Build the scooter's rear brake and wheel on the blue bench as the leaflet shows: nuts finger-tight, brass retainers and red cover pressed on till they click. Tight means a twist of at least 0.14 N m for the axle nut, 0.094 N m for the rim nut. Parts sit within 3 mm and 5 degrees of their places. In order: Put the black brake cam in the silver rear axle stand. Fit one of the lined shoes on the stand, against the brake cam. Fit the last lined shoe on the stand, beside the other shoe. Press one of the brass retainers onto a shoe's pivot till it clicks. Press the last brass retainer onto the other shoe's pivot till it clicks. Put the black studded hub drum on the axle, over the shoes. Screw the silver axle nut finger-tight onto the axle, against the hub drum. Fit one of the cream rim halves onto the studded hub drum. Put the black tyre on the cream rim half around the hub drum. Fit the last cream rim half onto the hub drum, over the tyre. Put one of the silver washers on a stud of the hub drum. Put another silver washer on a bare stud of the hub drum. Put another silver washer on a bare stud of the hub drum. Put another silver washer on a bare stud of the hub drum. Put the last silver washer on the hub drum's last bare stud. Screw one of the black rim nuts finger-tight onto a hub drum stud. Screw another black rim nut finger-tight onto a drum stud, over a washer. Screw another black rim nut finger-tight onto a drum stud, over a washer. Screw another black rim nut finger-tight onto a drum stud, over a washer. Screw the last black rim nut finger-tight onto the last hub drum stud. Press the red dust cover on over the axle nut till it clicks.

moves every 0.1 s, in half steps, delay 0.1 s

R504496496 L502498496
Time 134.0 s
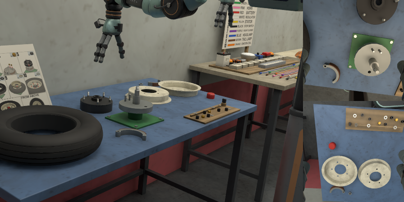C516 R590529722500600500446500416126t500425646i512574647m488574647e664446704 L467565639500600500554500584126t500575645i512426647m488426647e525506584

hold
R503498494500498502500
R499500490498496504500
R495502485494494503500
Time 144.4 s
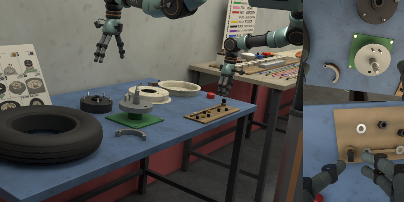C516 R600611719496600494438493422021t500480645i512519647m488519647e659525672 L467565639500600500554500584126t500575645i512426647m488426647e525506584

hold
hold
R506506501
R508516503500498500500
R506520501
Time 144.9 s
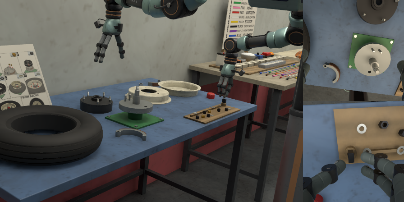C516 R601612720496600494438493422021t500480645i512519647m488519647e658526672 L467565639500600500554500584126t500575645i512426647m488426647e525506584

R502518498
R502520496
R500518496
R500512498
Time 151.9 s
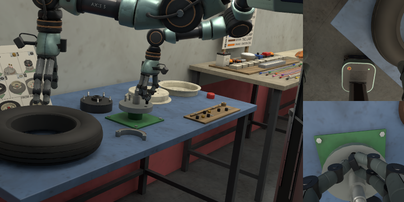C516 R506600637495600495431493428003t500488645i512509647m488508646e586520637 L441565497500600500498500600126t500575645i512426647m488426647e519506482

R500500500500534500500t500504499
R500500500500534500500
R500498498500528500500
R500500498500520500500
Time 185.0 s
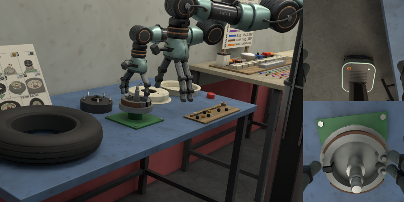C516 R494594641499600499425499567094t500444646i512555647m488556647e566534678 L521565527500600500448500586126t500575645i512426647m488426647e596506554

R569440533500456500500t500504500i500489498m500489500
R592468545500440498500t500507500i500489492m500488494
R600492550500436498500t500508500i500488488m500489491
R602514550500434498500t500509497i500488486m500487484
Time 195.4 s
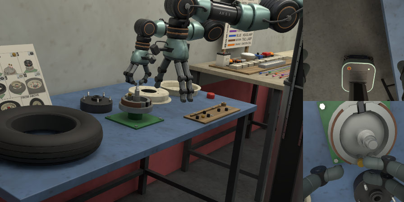C516 R499592655494600494434492425025t500478629i512520630m488520631e573532697 L521565527500600500448500586126t500575645i512426647m488426647e596506554

R611532515502468496500
R611540515502468496500
R607542514502468498500
R607542514504468498500
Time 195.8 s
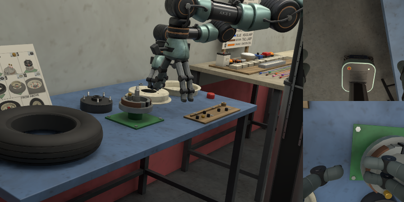C516 R521600658497600495453494412025t500478629i512520630m488520631e589533705 L521565527500600500448500586126t500575645i512426647m488426647e596506554

R609542514504468498500
R609540514502468498500
R609540516502468498500
R609540516504470498500
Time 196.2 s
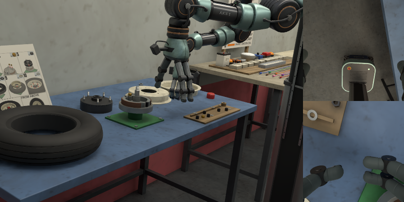C516 R544609661499600497475497403025t500478629i512520630m488520631e607532708 L521565527500600500448500586126t500575645i512426647m488426647e596506554

R607540514504470500500
R605540514502470500500
R589534513502474500500
R565524510502480500500
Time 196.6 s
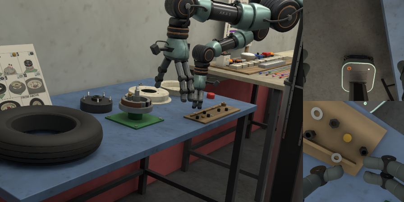C516 R564617664499600499495499400025t500478629i512520630m488520631e625529707 L521565527500600500448500586126t500575645i512426647m488426647e596506554

R540514506
hold
R500498500500500500500
R500498500
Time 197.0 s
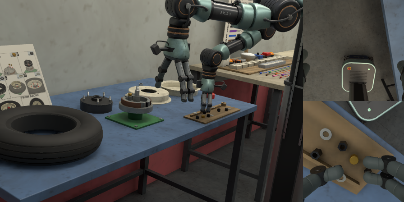C516 R569619665499600499500499400025t500478629i512520630m488520631e629528706 L521565527500600500448500586126t500575645i512426647m488426647e596506554

R502500500
R502506500
R502514500
R502518500
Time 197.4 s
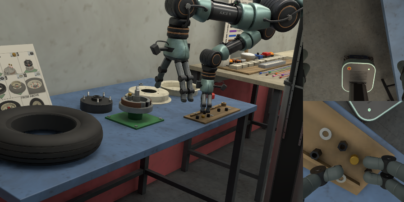C516 R569621665499600499500499400025t500478629i512520630m488520631e629528705 L521565527500600500448500586126t500575645i512426647m488426647e596506554

R504520500502498498500
R504522500
R502522500500500500500
R500516500
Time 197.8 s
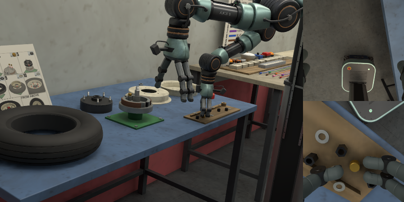C516 R569625665500600500500500400025t500478629i512520630m488520631e628530703 L521565527500600500448500586126t500575645i512426647m488426647e596506554

R502508500
hold
Rt500505500i500496500m500496500
Rt500506500i500495500m500495500
Rm500495500
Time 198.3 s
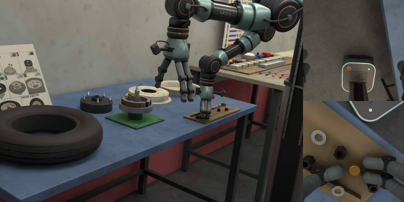C516 R569627665500600500500500400021t500480629i512519631m488519631e628530703 L521565527500600500448500586126t500575645i512426647m488426647e596506554

Rt500504500i500495500m500495500
R502498500500502500500i500495500m500495500
Rt500502500i500495500m500495500
Rt500503500i500495500m500495500
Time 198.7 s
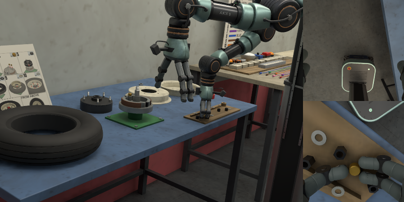C516 R569627665500600500499500400011t500485629i512513631m488513631e628530703 L521565527500600500448500586126t500575645i512426647m488426647e596506554

Rt500503500i500495500m500495500
Rt500499500i500495500m500495500
Rt500500499i500499499m500499499
Rt500503497i500499498m500498498
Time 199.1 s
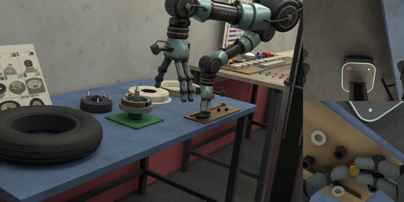C516 R569627665500600500499500400006t500485630i512509631m488509631e628530703 L521565527500600500448500586126t500575645i512426647m488426647e596506554

Rt500506496i500498497m500498497
Rt500506497
Ri500496498m500496498
Ri500496499
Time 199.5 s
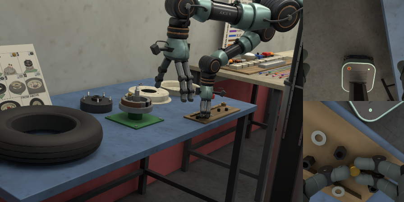C516 R569627665500600500499500400004t500488628i512509630m488509630e628530703 L521565527500600500448500586126t500575645i512426647m488426647e596506554

R500500500
hold
Rt500505498i500496498
hold
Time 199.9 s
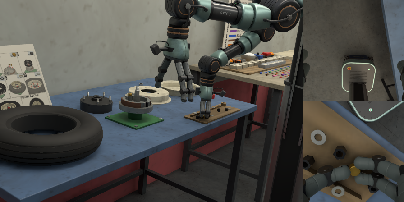C516 R569627665500600500499500400004t500488628i512509630m488509630e628530703 L521565527500600500448500586126t500575645i512426647m488426647e596506554

hold
R502494500
R502488500
R502480500
R502474500
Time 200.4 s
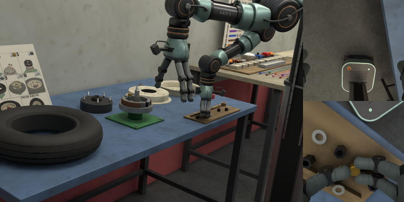C516 R569625665500600500499500400004t500488628i512509630m488509630e628529703 L521565527500600500448500586126t500575645i512426647m488426647e596506554

R502470500
R502468500
R502478500
hold
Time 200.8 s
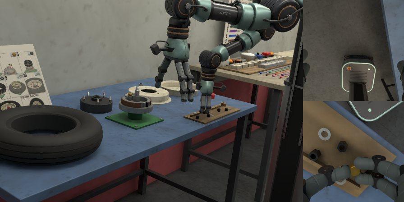C516 R569620665500600500499500400004t500488628i512509630m488509630e629528706 L521565527500600500448500586126t500575645i512426647m488426647e596506554

hold
hold
B503500500
B514500500
B529499501
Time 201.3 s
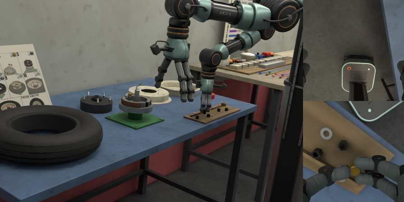C516 R568619665500600500499500400004t500488628i512509630m488509630e627528705 L521564527500600500448500586126t500575645i512426647m488426647e594506553

B543499501
B551499502
B556499502
B557499502
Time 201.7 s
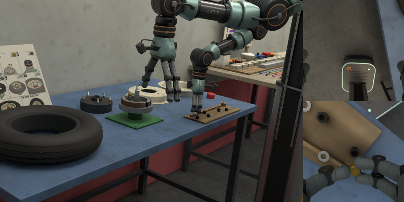C516 R552619656500600500500500400004t500488628i512509630m488509630e609528695 L506565517500600500448500585126t500575645i512426647m488426647e578505542

B551499501
B541499501
B526499501
B511499500
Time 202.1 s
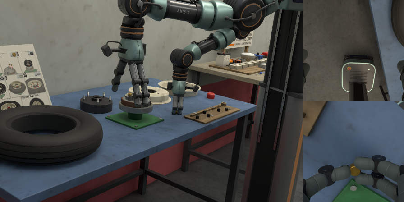C516 R534619645501600500500500400004t500488628i512509630m488509630e594528686 L488565506501600500448500585126t500575645i512426647m488426647e563506534

hold
hold
hold
hold
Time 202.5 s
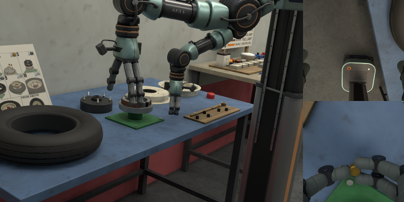C516 R535619646500600500500500400004t500488628i512509630m488509630e594528686 L488564507500600500448500585126t500575645i512426647m488426647e563506534

hold
hold
R504498500
hold
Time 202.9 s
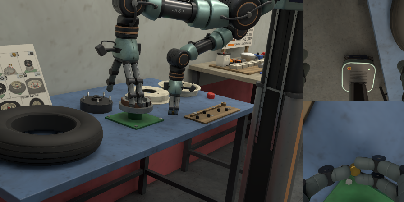C516 R533619645500600500500500400004t500488628i512509630m488509630e594528686 L487565506501600500448500585126t500575645i512426647m488426647e562506534

hold
hold
R484482500
R464464503
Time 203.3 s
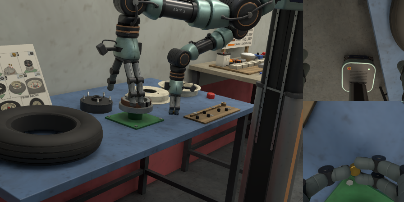C516 R534619645500600500500500400004t500488628i512509630m488509630e593528687 L488564507500600500448500585126t500575645i512426647m488426647e562506534

R441444506
R431434507
R421426509500498500500
R419422508
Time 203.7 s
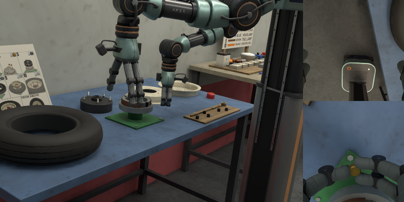C516 R521607646500600500500500400004t500488628i512509630m488509630e578527696 L487565506500600500448500585126t500575645i512426647m488426647e562506534

R419422508
R419426508
R409446509
R403472509
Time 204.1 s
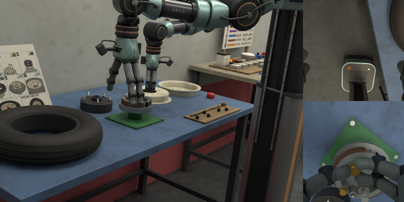C516 R503592648500600500501500400004t500488628i512509630m488509630e557521704 L487565507500600500448500585126t500575645i512426647m488426647e562506534

R411514508500498500500
R427546507
R455560504
R482550500
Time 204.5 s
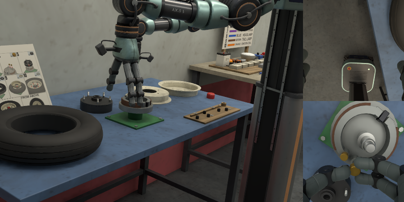C516 R486597650501600500502500400004t500488628i512509630m488509630e549526695 L487565507500600500448500585126t500575645i512426647m488426647e562506534

R498530500
hold
hold
hold
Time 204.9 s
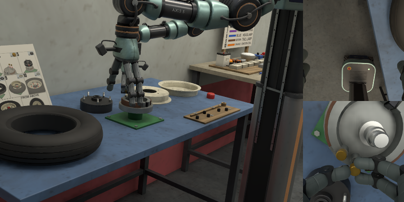C516 R484603650501600500502500400004t500488628i512509630m488509630e550528692 L487565507500600500448500585126t500575645i512426647m488426647e562506534

hold
R502498498494500501500
R502498498490500501500
R502500500488500501500
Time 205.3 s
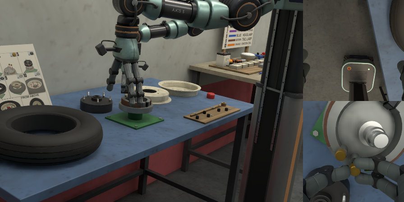C516 R484603650500600496502496400004t500488628i512509630m488509630e550527694 L487565506500600500448500585126t500575645i512426647m488426647e562506534

R502502500490500501500
R502504500494500501500
R502506498496500500500
R502508498
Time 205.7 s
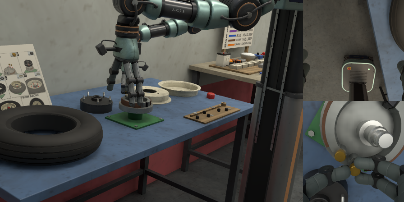C516 R484604650500600491502491400004t500488628i512509630m488509630e550526696 L487565507500600500448500585126t500575645i512426647m488426647e562506534

R502508498
R502508500
R502508500
R502508500
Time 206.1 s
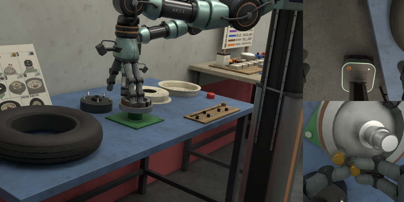C516 R484606649500600491502491400004t500488628i512509630m488509630e550527695 L487565506500600500448500585126t500575645i512426647m488426647e562506534

R502508500
R502508500
hold
R502498500
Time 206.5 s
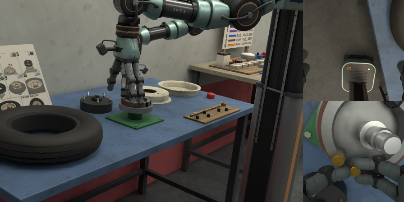C516 R484607649500600491502491400004t500488628i512509630m488509630e550527694 L488564507500600500448500585126t500575645i512426647m488426647e562506534

hold
hold
hold
hold
hold
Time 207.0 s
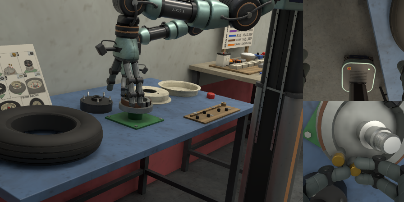C516 R484606649500600491502491400004t500488628i512509630m488509630e550527694 L487565507500600500448500585126t500575645i512426647m488426647e562506534

hold
Rt500502499i500499499m500499499
Rt500498501i500503500m500503500
R502496500t500496501i500506500m500506500
R502480500t500496501m500506500
R502460500t500496501i500505500
R502448500t500498501i500502501
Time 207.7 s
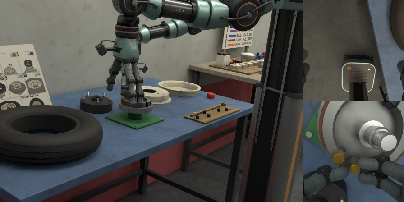C516 R484603650500600491502491400013t500484629i512515630m488515630e549525697 L487565507500600500448500585126t500575645i512426647m488426647e562506534

R504450498
R504468498i500499500m500499500
Rt500501500i500499500m500499500
R502496500
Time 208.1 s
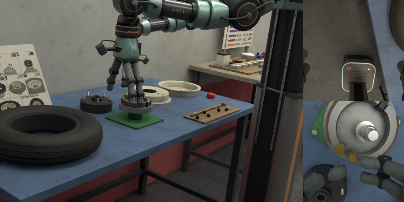C516 R484596649500600491502491400014t500484630i512515631m488515630e548522701 L487565507500600500448500585126t500575645i512426647m488426647e562506534

hold
Rm500500501
Rt500493507i500507507m500507507
Rt500475516i500525516m500525516
Rt500455517i500540517m500540517
Rt500453510i500547510m500547510
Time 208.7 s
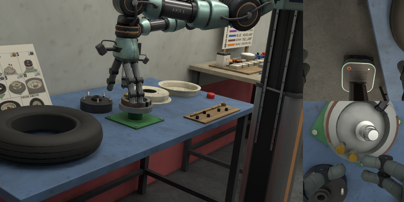C516 R484596650500600491502491400041t500471641i512528642m488528642e548522701 L487565507500600500448500585126t500575645i512426647m488426647e562506534

Rt500463501
Rt500480497i500521498m500520498
Rt500491498i500511498m500511498
hold
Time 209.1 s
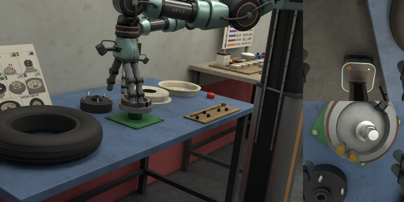C516 R484596650500600491502491400125t500427646i512570648m488569648e548522701 L487565507500600500448500585126t500575645i512426647m488426647e562506534

R502498500500502500500t500504500i500497499m500497499
R498498504502508500500t500512500i500488500m500489500
R489500507502516500500t500512500m500489500
R483502512502526500500t500510499i500490499m500489499
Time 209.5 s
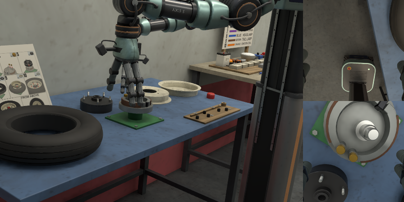C516 R484596650500600492498492400115t500433646i512565647m488565647e547522700 L487565507500600500448500585126t500575645i512426647m488426647e562506534

R478504516502536500500t500507499i500490499m500489499
R472506521502544500500t500506500i500489500m500489500
R468506523502548500500t500505500i500488500m500488500
R467506525504548500500t500506500i500488500m500487500
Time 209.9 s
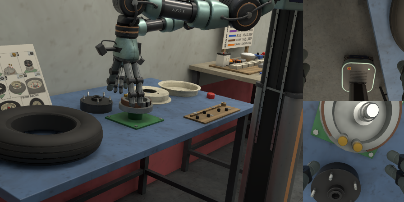C516 R478598654498600493471493404094t500442646i512553647m488553646e544521700 L487565507500600500448500585126t500575645i512426647m488426647e562506534

R467506525504550500500t500507500i500488500m500488500
R466506523502552500500t500508500i500488500m500488500
R468506523502550498500t500509500i500495500m500495500
R467506525502550498500t500509500i500495500m500495500
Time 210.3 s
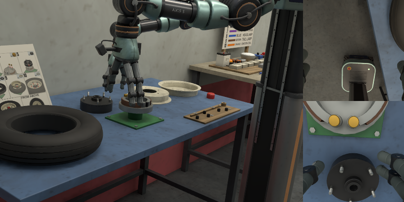C516 R470600659497600496439495421072t500450646i512539647m488539647e540522697 L487565507500600500448500585126t500575645i512426647m488426647e562506534

R468506523502550498500t500509500i500496500
R465506525502550498500t500509500
R466506523502550498500t500501500i500496500m500496500
R465506525502550498500t500504499i500494499m500494499
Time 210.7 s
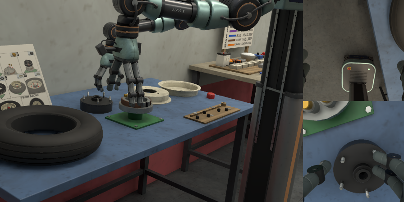C516 R463602664498600498415497447058t500461646i512535647m488536647e535522693 L487565507500600500448500585126t500575645i512426647m488426647e562506534

R468506523502550498500t500501500i500499500m500499500
R470504523502546498500t500506500i500498500m500498500
R474504520502540500500t500502500i500503500m500503500
R480502516502532500500
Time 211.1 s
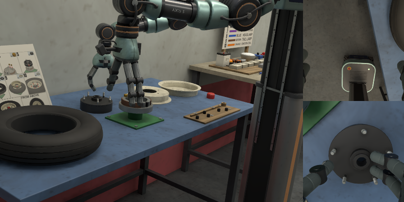C516 R456603669500600500402500479052t500464645i512533647m488533646e530522689 L487565507500600500448500585126t500575645i512426647m488426647e562506534

R487500509500522500500
R495498506i500501500m500501500
R500498502
hold
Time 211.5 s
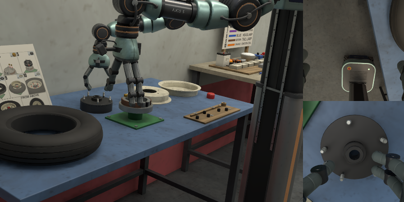C516 R453604671500600500400500492054t500464645i512535646m488535646e528522688 L487565507500600500448500585126t500575645i512426647m488426647e562506534

hold
R502504496
R502512496
R502518496
R502518496
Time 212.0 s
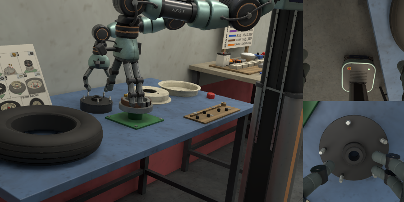C516 R453606671500600500400500492054t500464645i512535646m488535646e527523686 L487565507500600500448500585126t500575645i512426647m488426647e562506534

R502520498
R502524498
R502526500
R502524500
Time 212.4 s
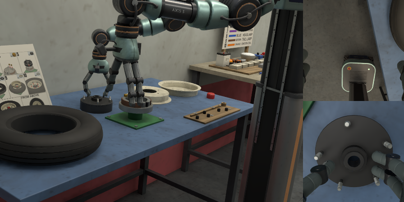C516 R453611670500600500400500492054t500464645i512535646m488535646e526524682 L487565507500600500448500585126t500575645i512426647m488426647e562506534

R502516498
R504508498
hold
Rt500504500i500496500m500496500
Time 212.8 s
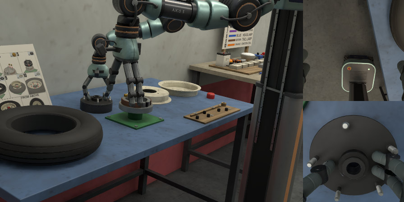C516 R452615670500600500400500492054t500464645i512535646m488535646e526525680 L487565506500600500448500585126t500575645i512426647m488426647e562506534

Rt500512500i500488500m500488500
hold
Rt500511500i500488500m500489500
Rt500510497i500495498m500494498
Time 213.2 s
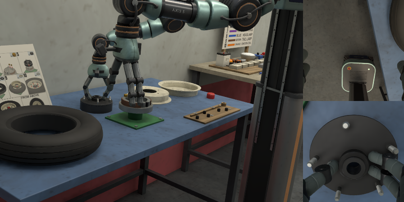C516 R453615670500600500400500492039t500471646i512527647m488527647e526525680 L487565507500600500448500585126t500575645i512426647m488426647e562506534

Rt500523491i500486495m500484495
R502500500t500533484i500477491m500476490
Rt500531486
Rt500533485i500474491m500473491
hold
